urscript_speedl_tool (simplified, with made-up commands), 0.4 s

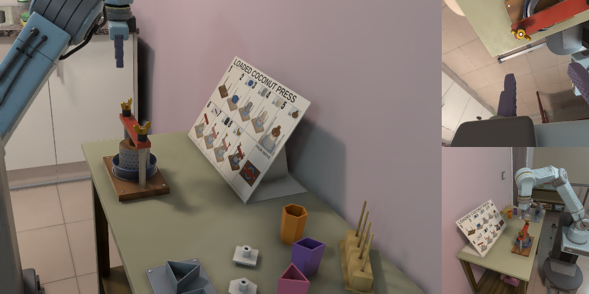R -234 306 1099, 0 100 0, 25 0 -97, 64. Camera 612, 3 44 90, 100 -8 0

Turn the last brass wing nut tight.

halt
